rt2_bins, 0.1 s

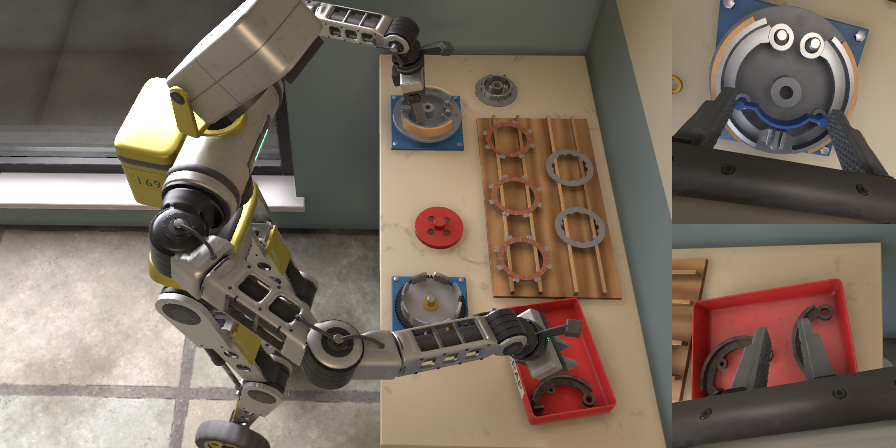R 697 -128 123, 59 31 -74, 47 -88 0, 27. L 322 457 74, 26 5 -97, 21 -98 0, 87. Base. Camera 484 -820 1435, -16 54 -82, 97 25 -2

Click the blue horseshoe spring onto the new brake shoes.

0 128 128 128 128 128 128 192 128 128 128 128 128 128 29 128 128 128
